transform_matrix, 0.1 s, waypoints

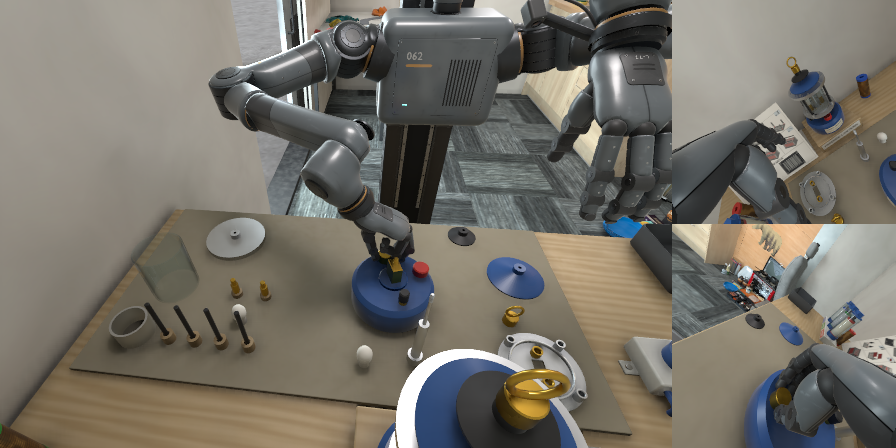R 497 -124 88, 0 0 -100, -3 100 0, 17, tips 11 30 122, 25 63 124, 6 62 124, -14 42 56. L 600 79 339, 0 0 -100, -100 0 0, 96, tips 17 13 122, 29 -106 123, 6 -107 125, -18 -107 121. Base. Camera 952 -176 562, -75 -7 -66, -8 100 -2
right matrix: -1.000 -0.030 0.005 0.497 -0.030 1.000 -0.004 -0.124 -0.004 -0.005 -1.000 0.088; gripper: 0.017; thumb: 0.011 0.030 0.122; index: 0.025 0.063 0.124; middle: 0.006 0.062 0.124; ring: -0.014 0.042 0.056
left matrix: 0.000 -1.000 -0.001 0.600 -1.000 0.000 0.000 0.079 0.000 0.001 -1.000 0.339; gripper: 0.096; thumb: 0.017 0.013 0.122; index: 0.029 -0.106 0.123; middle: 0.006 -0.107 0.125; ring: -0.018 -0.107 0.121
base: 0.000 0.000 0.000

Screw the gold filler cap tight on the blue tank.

right matrix: -0.998 0.057 0.006 0.498 0.057 0.998 0.004 -0.123 -0.005 0.004 -1.000 0.087; gripper: 0.003; thumb: 0.022 0.063 0.108; index: 0.024 0.047 0.118; middle: 0.006 0.045 0.116; ring: -0.013 0.041 0.058
left matrix: -0.001 -1.000 -0.001 0.601 -1.000 0.001 0.000 0.079 0.000 0.001 -1.000 0.340
